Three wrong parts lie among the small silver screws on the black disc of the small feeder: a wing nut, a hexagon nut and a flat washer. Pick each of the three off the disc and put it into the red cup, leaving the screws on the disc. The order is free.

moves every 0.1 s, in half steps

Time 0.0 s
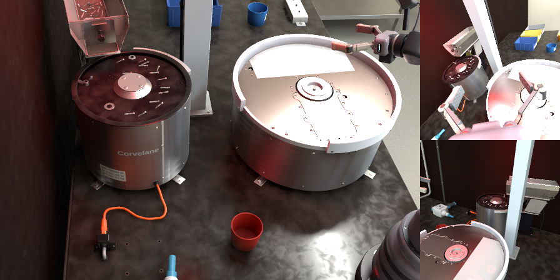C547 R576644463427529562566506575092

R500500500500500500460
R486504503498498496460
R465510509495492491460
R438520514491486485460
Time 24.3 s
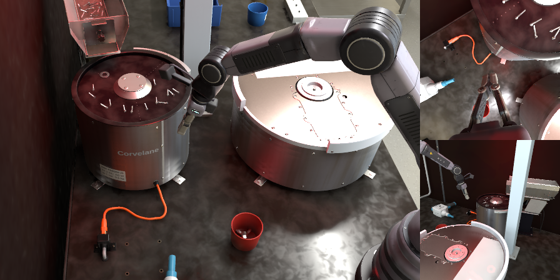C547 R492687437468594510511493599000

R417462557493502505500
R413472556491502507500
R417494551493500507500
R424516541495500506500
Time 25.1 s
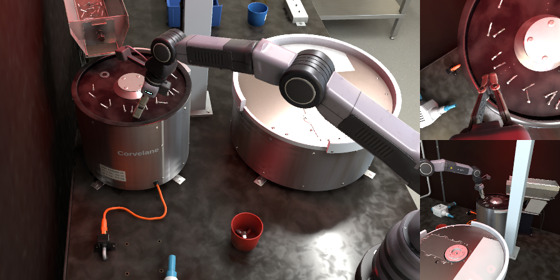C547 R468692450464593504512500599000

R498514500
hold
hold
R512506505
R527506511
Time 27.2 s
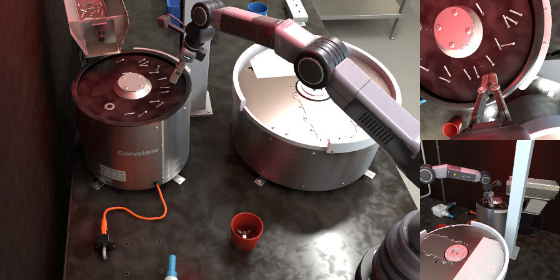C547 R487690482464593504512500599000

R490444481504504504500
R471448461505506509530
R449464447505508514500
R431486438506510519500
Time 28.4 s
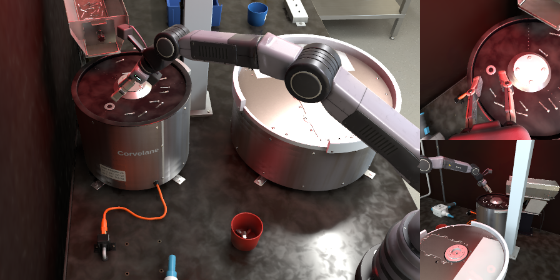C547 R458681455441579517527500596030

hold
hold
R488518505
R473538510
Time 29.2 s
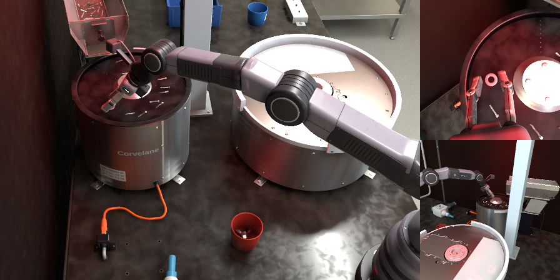C547 R451692457441579517527500596030

R498518502
hold
hold
hold
R500508500498500498490
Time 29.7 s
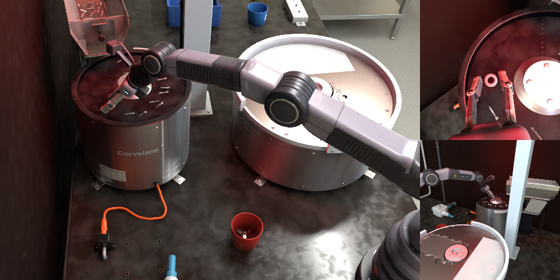C547 R451693457440578517527500596030

R500508500498500498490
R502508500500500500490
R502510498500500500489
hold
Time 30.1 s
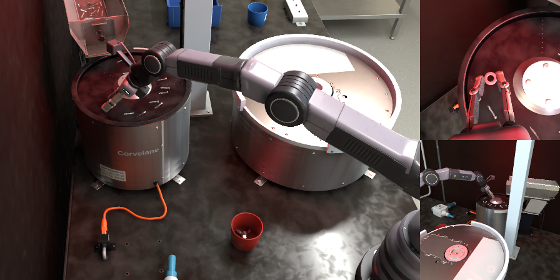C547 R451693458440578517527500596018

hold
hold
hold
R500510498498500498512
hold
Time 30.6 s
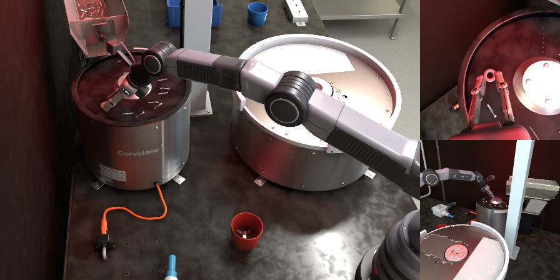C547 R451693457440578517527500596018

hold
hold
hold
hold
R502504500
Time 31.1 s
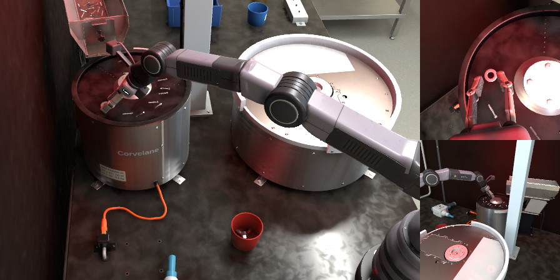C547 R450693457440578517527500596028

R502500500
R498496502
R490498503
R490502501
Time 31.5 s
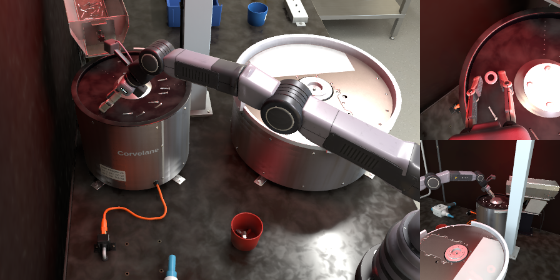C547 R449693458441579516527500596029

R496508500
R500508500
hold
hold
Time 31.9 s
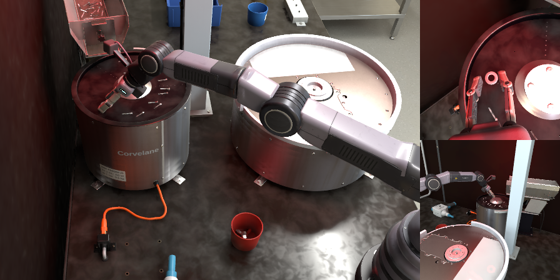C547 R449693458440578517527500596029

hold
R500508500498500498490
R500508500498500498490
R500508498500498500490
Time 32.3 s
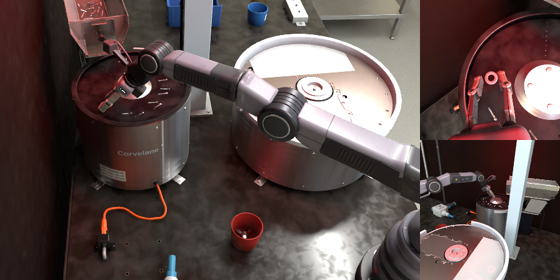C547 R449693458441579517527500596023

R500510498500498500490
hold
hold
hold
R502510498498500498495
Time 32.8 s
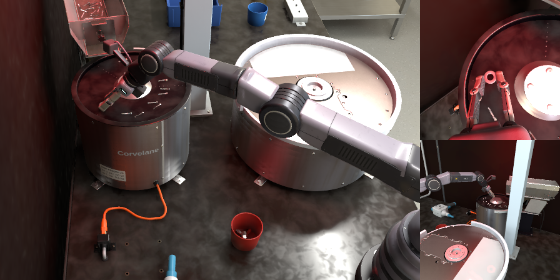C547 R449693458440578517526500596020

hold
hold
R505508494498500498513
R513508491498498496500
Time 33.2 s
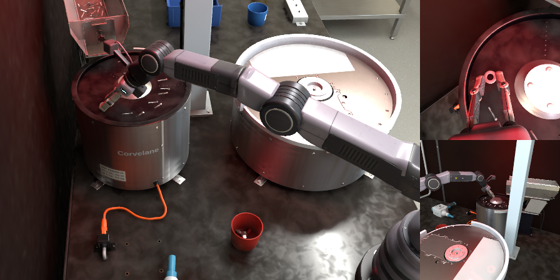C547 R449693457441579516526500596021

R525508486497494492500
R536506483497494488500
R541504488495492484500
R543504490496492482500
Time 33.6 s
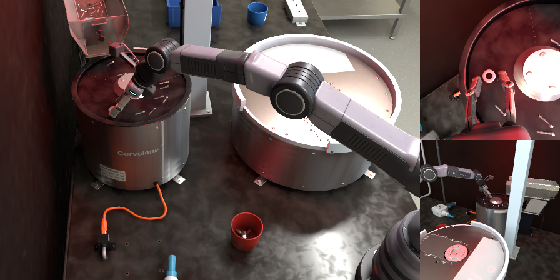C547 R456693455447584511521500598033

R545504494496492482500
R544504498496492482500
R544504504496492482500
R541504508498492482500
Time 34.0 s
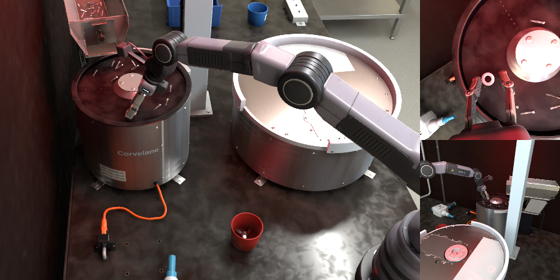C547 R465693455457590507515500599033

R531504509497494486500
R521504508497496490500
hold
R504504500500500498500
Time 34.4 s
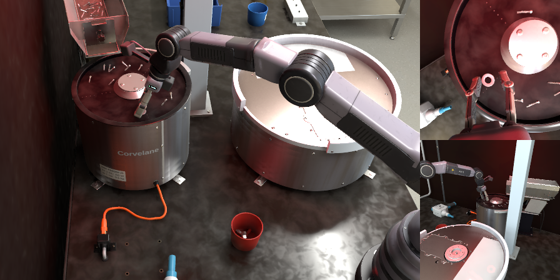C547 R469693456463593505513500599033

hold
hold
R502498500
R500494500500500500496
R498492496500500500500
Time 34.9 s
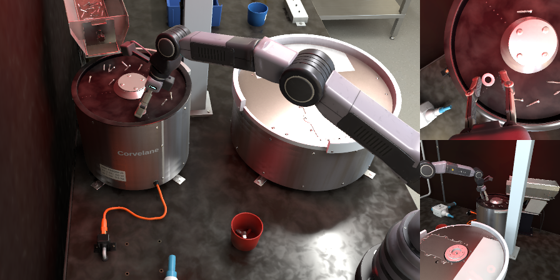C547 R469692456463593505513500599033

R495496491500500500497
R495502493
R498506498
R500508500
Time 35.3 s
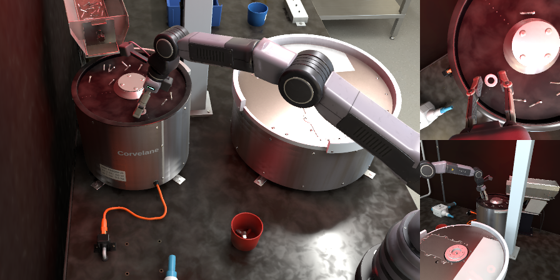C547 R468693455463593505513500599030

R500508500
hold
hold
R500506500500500498490
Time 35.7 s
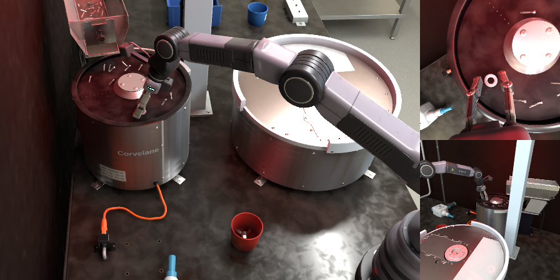C547 R468693455462593505513500599030

R500506500500500498490
R500506500500500500490
R502508502500500500490
R502508502
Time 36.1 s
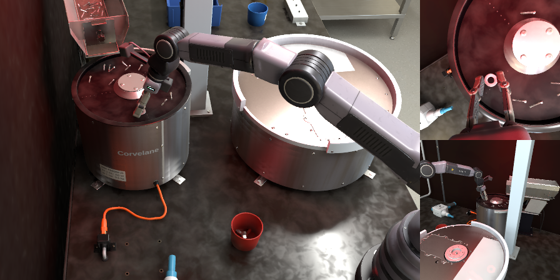C547 R468693455462593505513500599022

hold
R500508500500500498492
hold
hold
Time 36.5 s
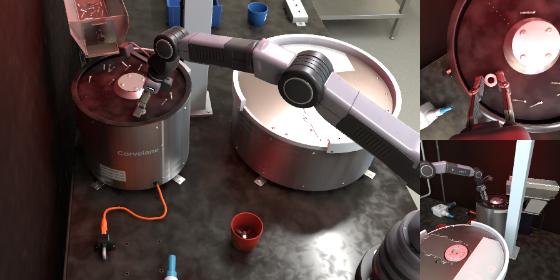C547 R468693455463593505513500599022

R502490500
R506470499
R518444498
R533436491
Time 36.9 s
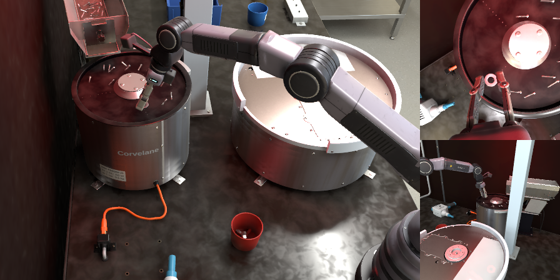C547 R471685454463593505513499599022

R553452475502500498500
R568480456504500496500
R580506443509498495504
R582528437511498493500
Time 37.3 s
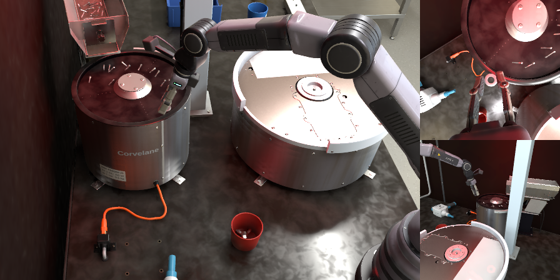C547 R485682445465593509512495599022

R582542437509498491500
R580548439505496490500
R580552439503494492500
R580554439503494494500
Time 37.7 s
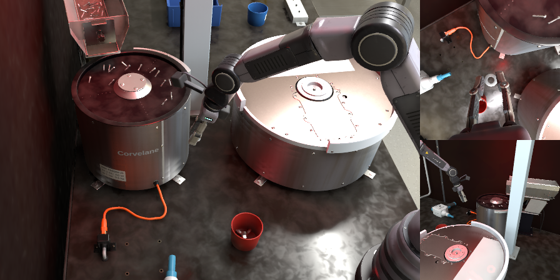C547 R502692432470594512508490599022

R578554441502494496500
R578554443500494496500
R576556441498492496500
R576556441498492496500
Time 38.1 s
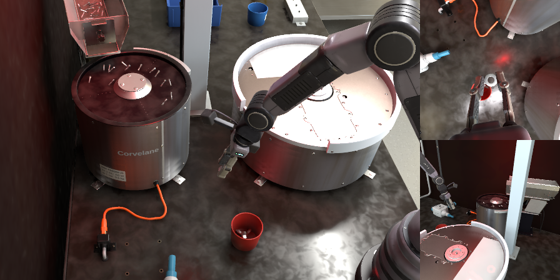C547 R519704419471595511503489599022

R573560444498492496500
R567568448500490496500
R554578459500492496500
R537584471500494498500
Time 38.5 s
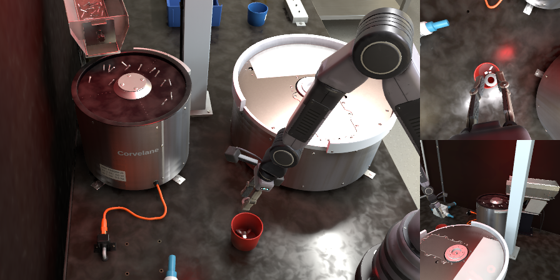C547 R532719410473596509497489599022

R520570484
R507550495
R500526500
hold
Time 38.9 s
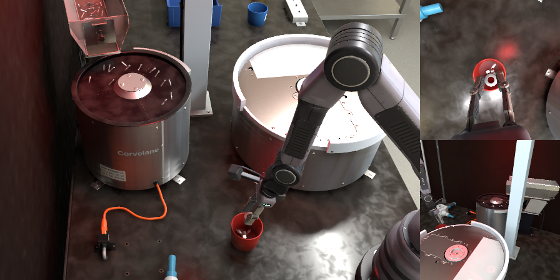C547 R533728408473596509496489599022

R500500500
R500500500
hold
R500514500
R500532500
R500548500
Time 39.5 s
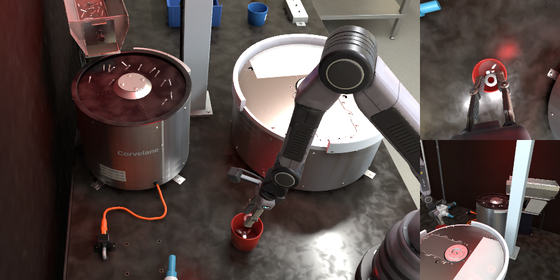C547 R533731408473596509496489599022

R500554500
R500548500
R500536500
R500522502
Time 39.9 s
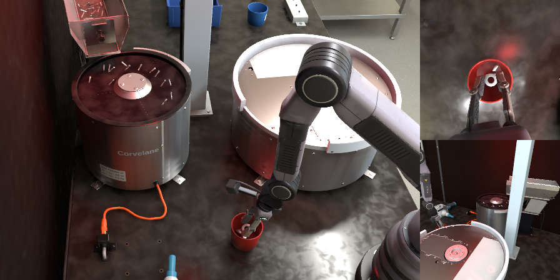C547 R533741408473596509496489599022

R500512502500500500510
R500504500500500500507
hold
hold
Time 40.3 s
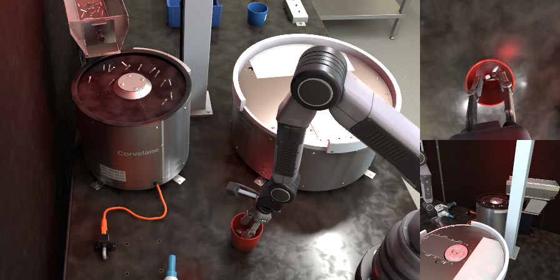C547 R533743408473596509496490599029

hold
hold
hold
R500474500
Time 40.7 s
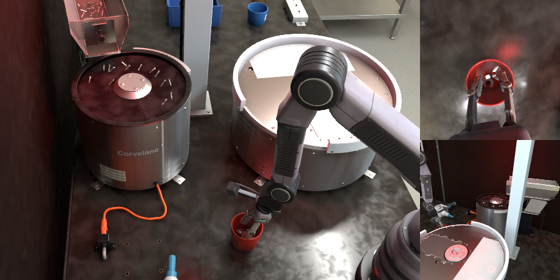C547 R533743408473596509496490599029

R498444502
R495416506500502500500
R493402515500504500471
R480406540500508500500
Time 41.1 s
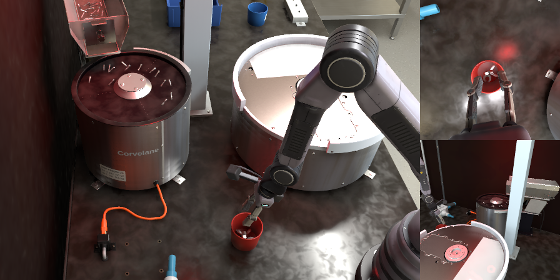C547 R532727410473596510497489599029

R466420563500512500500
R459432577502514502500
R456436582502514502500
R456438584502512502500
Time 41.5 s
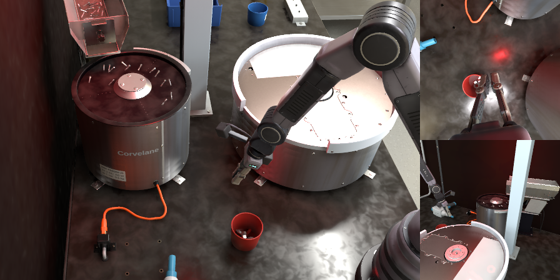C547 R524711425473595513507489599000

R456440584502512502500
R454440584502510504500
R454440584502510504500
R454442584502508504500
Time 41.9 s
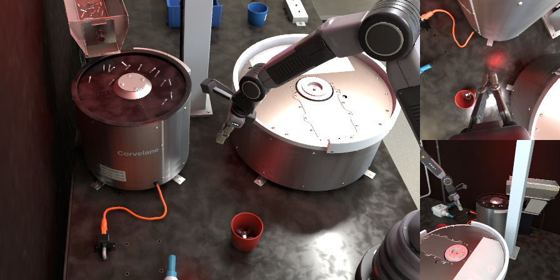C547 R515698443472595516515488598000

R454444586502508504500
R454448586499506508500
R454450588497504510500
R452454590495502514500
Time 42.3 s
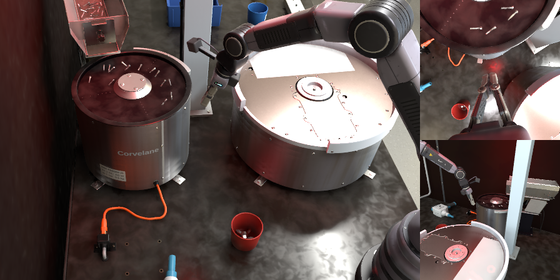C547 R505687461468593516520490598000

R449460592494500518500
R447468594494500518500
R447480594492500517500
R446508583495500514500
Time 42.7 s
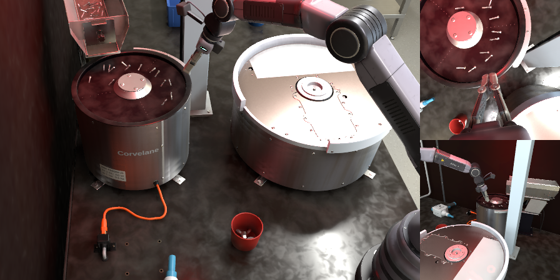C547 R494680481457590511521498598000

R446534565497500510500
R454550538
R466552519
R479542506
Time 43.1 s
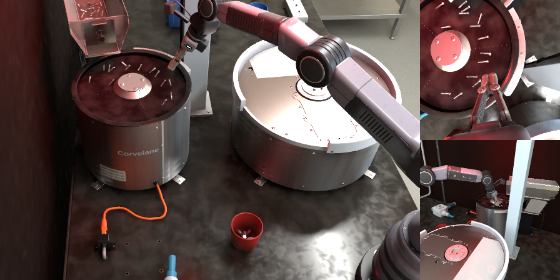C547 R484689490454588510521500598000

R492528501
R498514500
hold
hold
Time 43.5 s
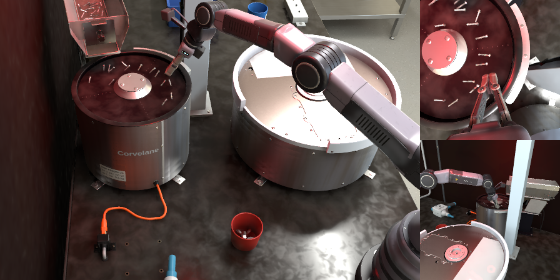C547 R483693490453588510521500598000

R505504488
R513504471
R519504444
R519504421
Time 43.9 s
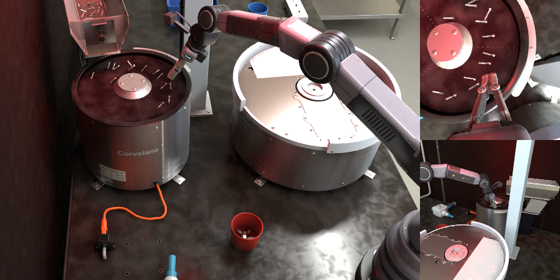C547 R486693485453588511521500598000

R508504410
R498504411
R492504433
R492504457
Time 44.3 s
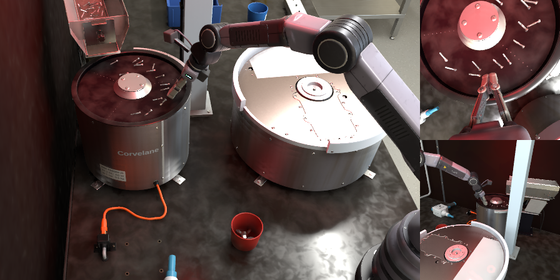C547 R486693468453588511521500598000

R494504479
R497504492
hold
hold
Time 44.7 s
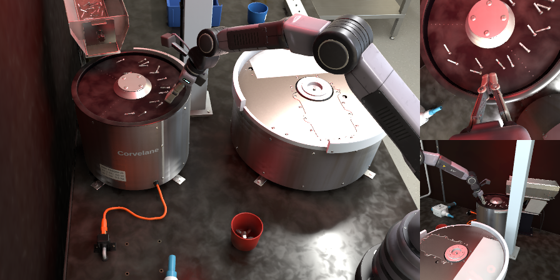C547 R485693465453588510521500598000

R504484498
R511460495
R523434486
R540426476500500500540
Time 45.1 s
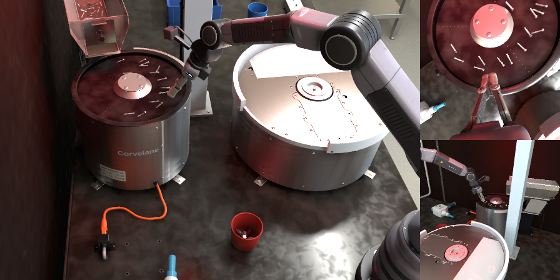C547 R488685463454588510521500598000

R555428465500500500540
R562436459500500500540
R562444461500500500540
R555450465500500500540
